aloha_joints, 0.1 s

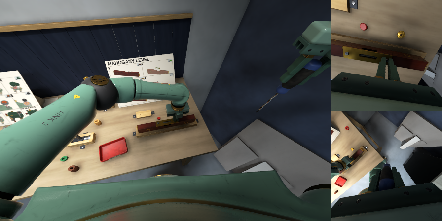R joints 131 77 -101 119 164 -140 -64, 333 -372 432, 0 -2 -100, -30 -95 2, 29. L joints 81 -10 -113 62 111 -78 104, 433 -84 84, 0 0 -100, 13 -99 0, 8. Torso joints 441. Base. Head -4 54. Camera 107 -4 628, 58 -4 -81, -6 -100 0
[1.418, -0.172, -1.973, 1.079, 1.942, -1.360, 1.807, 0.07, 2.290, 1.337, -1.763, 2.073, 2.864, -2.451, -1.112, 0.27, 0.441, 0.000, 0.000, 0.000, -0.063, 0.950]

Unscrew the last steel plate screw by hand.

[1.456, -0.187, -2.036, 1.079, 1.989, -1.298, 2.288, 0.00, 2.292, 1.336, -1.763, 2.069, 2.867, -2.454, -1.112, 0.00, 0.440, 0.000, 0.000, 0.000, -0.064, 0.949]
